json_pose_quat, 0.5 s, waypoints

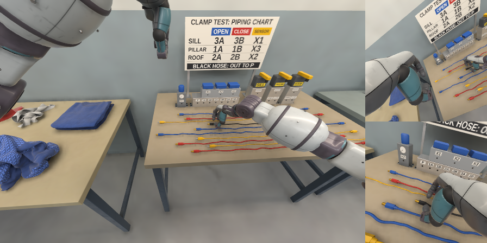R 807 -243 19, 5 34 -94, 100 -5 3, 13, tips 24 34 134, 26 81 135, 8 54 93. L 656 22 429, 0 0 -100, -100 0 0, 13, tips 24 -34 133, 26 -81 135, 8 -55 93. Base. Head -4 40. Camera 228 -6 529, 76 -5 -64, -7 -100 0
{"right": {"position": [0.807, -0.243, 0.019], "rotation": [0.107, -0.712, -0.680, -0.137], "gripper": 0.013, "thumb": [0.024, 0.034, 0.134], "index": [0.026, 0.081, 0.135], "middle": [0.008, 0.054, 0.093]}, "left": {"position": [0.656, 0.022, 0.429], "rotation": [0.000, -0.707, 0.707, 0.000], "gripper": 0.013, "thumb": [0.024, -0.034, 0.133], "index": [0.026, -0.081, 0.135], "middle": [0.008, -0.055, 0.093]}, "base": [0.000, 0.000, 0.000], "head": [-0.070, 0.699]}

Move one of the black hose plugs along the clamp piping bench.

{"right": {"position": [0.808, -0.237, 0.002], "rotation": [0.106, -0.712, -0.680, -0.137], "thumb": [0.024, 0.035, 0.134]}, "left": {"position": [0.655, 0.022, 0.429], "thumb": [0.024, -0.034, 0.134]}}
